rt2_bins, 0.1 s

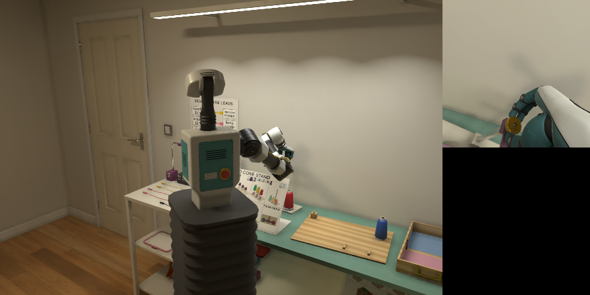R 457 -640 268, 1 0 -100, 34 -94 0, 21, tips 14 28 124, 23 64 125, 7 65 124, -9 41 58, -21 41 52. Base. Camera -1302 430 912, 90 -34 -26, -36 -93 -2

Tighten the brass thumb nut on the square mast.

0 128 128 128 127 128 92 238 128 128 128 128 128 128 128 128 128 127 129 127 128 129 127 128 128 128
